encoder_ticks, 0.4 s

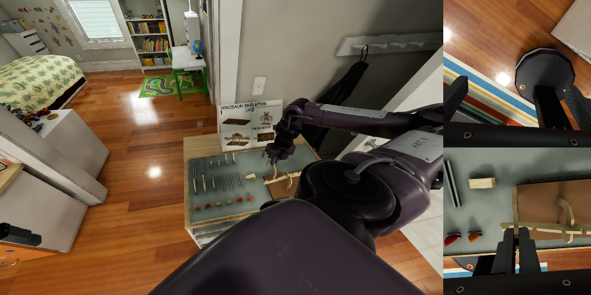R joints 78 108 -96 113 -72 -3 124, 272 -507 1020, 0 0 -100, -49 -87 0, 4. L joints 146 53 -135 117 -80 29 144, 420 275 1220, 0 0 -100, 0 -100 0, 110. Torso joints 878. Base. Head -40 48. Camera 115 -52 1587, 51 -43 -75, -64 -77 0
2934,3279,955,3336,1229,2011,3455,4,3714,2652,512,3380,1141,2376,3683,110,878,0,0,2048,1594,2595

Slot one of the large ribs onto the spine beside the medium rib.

2835,3407,1038,3287,1245,2095,3296,0,3713,2651,512,3378,1141,2376,3683,110,877,0,0,2048,1594,2595
